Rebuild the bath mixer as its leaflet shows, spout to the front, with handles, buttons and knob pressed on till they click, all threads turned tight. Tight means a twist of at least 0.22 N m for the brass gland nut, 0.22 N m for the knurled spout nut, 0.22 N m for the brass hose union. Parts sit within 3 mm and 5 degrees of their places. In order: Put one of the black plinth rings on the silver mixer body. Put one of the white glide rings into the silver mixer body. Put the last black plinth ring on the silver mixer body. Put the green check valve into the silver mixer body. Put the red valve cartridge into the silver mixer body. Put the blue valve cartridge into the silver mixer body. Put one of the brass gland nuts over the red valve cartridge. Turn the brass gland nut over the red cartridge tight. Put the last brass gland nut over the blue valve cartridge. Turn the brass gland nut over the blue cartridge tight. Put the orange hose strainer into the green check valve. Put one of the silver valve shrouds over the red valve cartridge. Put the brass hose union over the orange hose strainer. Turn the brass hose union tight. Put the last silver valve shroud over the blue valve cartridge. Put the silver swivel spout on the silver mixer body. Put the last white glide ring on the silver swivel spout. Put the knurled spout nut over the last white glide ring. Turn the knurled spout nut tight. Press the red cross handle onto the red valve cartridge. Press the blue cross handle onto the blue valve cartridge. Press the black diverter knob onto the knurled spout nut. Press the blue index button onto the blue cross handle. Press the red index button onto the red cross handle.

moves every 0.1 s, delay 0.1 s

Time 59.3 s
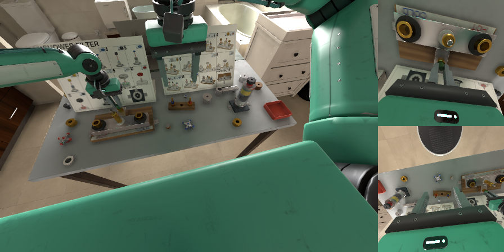C558 R494557320500600500403500477065e582521342 L418614346500600499403499477013e359533279

L501504500
L500503500
L500504499e502499503
Le502500503
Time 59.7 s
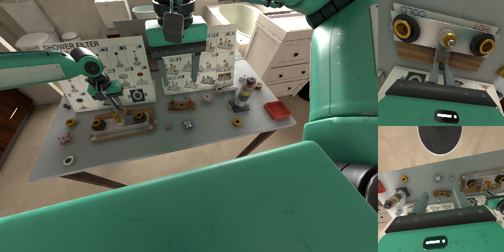C558 R494557320500600500403500477065e582521342 L418616347500600499403500477013e359534279

L501499499
hold
hold
hold
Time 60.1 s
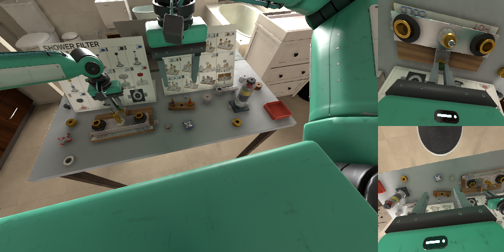C558 R494558320500600500403500477065e582521342 L418616346500600499403499477013e359533279

hold
L500499499
L500499499500500500511
hold
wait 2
